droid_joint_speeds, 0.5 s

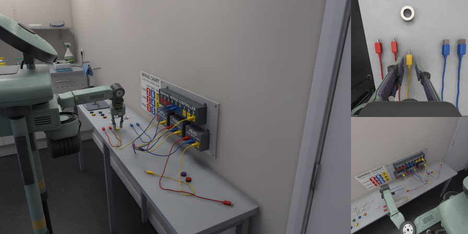R joints -100 98 87 92 96 90 100, 555 499 36, 1 26 -97, 100 -4 0, 28. Torso joints 598. Base. Camera 212 -1123 678, 39 86 -34, 91 -41 1

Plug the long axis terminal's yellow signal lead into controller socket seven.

[0.00, -0.02, 0.03, 0.01, 0.02, -0.03, -0.01, 1.00, 0.000, 0.000, 0.000, 0.000]
